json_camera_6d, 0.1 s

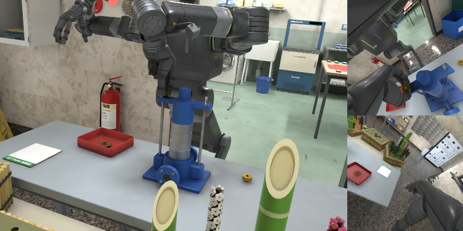R -386 -294 1217, -7 95 31, -50 24 -83, 96, tips 15 -12 123, 21 106 124, 4 106 125, -13 107 122, -28 104 102. L -26 -67 849, -8 95 31, -30 28 -91, 18, tips 15 -31 124, 24 -63 125, 7 -64 125, -10 -43 56, -22 -41 51. Base. Camera 455, 7 -95 -31
{"right": {"position": [-0.386, -0.294, 1.217], "rotation": [0.864, 0.218, -0.454, -0.498, 0.239, -0.834], "gripper": 0.096, "thumb": [0.015, -0.012, 0.123], "index": [0.021, 0.106, 0.124], "middle": [0.004, 0.106, 0.125], "ring": [-0.013, 0.107, 0.122], "little": [-0.028, 0.104, 0.102]}, "left": {"position": [-0.026, -0.067, 0.849], "rotation": [0.952, 0.163, -0.258, -0.296, 0.279, -0.914], "gripper": 0.018, "thumb": [0.015, -0.031, 0.124], "index": [0.024, -0.063, 0.125], "middle": [0.007, -0.064, 0.125], "ring": [-0.010, -0.043, 0.056], "little": [-0.022, -0.041, 0.051]}, "base": [0.000, 0.000, 0.000]}

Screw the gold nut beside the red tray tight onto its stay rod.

{"right": {"position": [-0.387, -0.294, 1.218], "rotation": [0.864, 0.217, -0.455, -0.498, 0.238, -0.834], "gripper": 0.096, "thumb": [0.015, -0.012, 0.123], "index": [0.021, 0.106, 0.124], "middle": [0.004, 0.106, 0.125], "ring": [-0.013, 0.107, 0.122], "little": [-0.028, 0.104, 0.102]}, "left": {"position": [-0.027, -0.068, 0.850], "rotation": [0.843, 0.230, -0.486, -0.532, 0.229, -0.815], "gripper": 0.003, "thumb": [0.016, -0.064, 0.109], "index": [0.021, -0.048, 0.119], "middle": [0.005, -0.048, 0.118], "ring": [-0.010, -0.043, 0.056], "little": [-0.021, -0.041, 0.051]}, "base": [0.000, 0.000, 0.000]}
